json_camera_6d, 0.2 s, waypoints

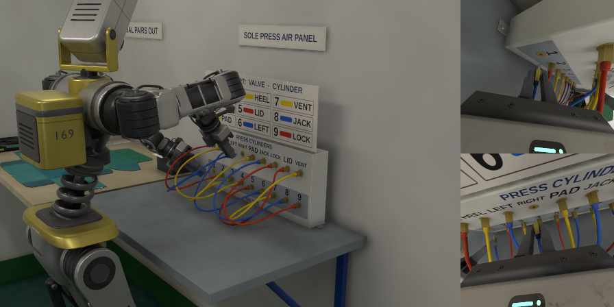R -2 0 1773, 46 70 55, 60 20 -77, 15. L -106 65 1933, 83 56 2, 41 -58 -70, 15. Base. Camera 617, 1 -97 -25
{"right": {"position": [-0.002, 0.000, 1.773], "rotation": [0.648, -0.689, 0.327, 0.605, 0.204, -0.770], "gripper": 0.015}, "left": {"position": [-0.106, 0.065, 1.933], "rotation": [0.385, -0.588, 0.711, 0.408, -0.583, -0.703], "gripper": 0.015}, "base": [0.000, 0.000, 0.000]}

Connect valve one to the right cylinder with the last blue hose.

{"right": {"position": [0.011, -0.001, 1.779], "rotation": [0.649, -0.688, 0.324, 0.600, 0.202, -0.774], "gripper": 0.000}, "left": {"position": [-0.095, 0.064, 1.941], "rotation": [0.382, -0.588, 0.713, 0.411, -0.584, -0.700], "gripper": 0.000}, "base": [0.000, 0.000, 0.000]}
